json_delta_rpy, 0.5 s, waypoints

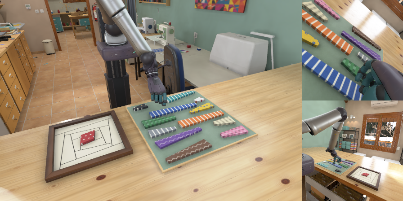R 525 86 54, 0 0 -100, 100 -3 0, 30, tips 16 16 107, 16 78 107, 6 44 74, -10 41 66, -22 39 60. Base. Camera 1229 -241 536, -80 32 -51, 38 92 -3

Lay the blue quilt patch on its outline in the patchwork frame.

{"arm": {"position": {"x": 26.6, "y": 55.2, "z": -10.8}, "thumb": {"thumb_x": -0.1, "thumb_y": 0.1, "thumb_z": -0.2}, "index": {"index_x": 0.0, "index_y": 0.1, "index_z": 0.0}, "middle": {"middle_x": 0.0, "middle_y": 0.1, "middle_z": -0.4}, "ring": {"ring_x": -0.1, "ring_y": -0.7, "ring_z": 0.0}, "little": {"little_x": 0.4, "little_y": 0.0, "little_z": 0.3}}, "base": {"forward": -0.1, "left": 0.1, "turn_left": 0.0}}
